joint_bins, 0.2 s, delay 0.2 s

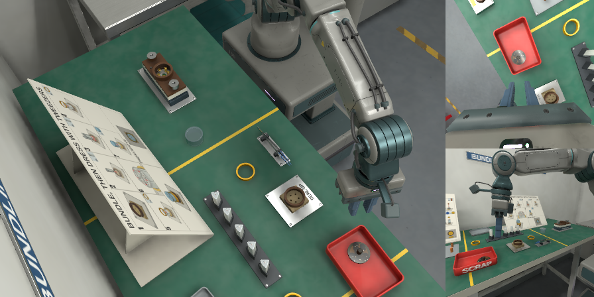R joints -59 39 16 63 -11 73 6, 303 593 119, 4 10 -99, 92 -38 0, 21. Torso joints 345. Camera 697 757 980, -25 -44 -86, -83 56 -5

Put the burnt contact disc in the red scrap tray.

130 118 129 138 130 127 127 48 128
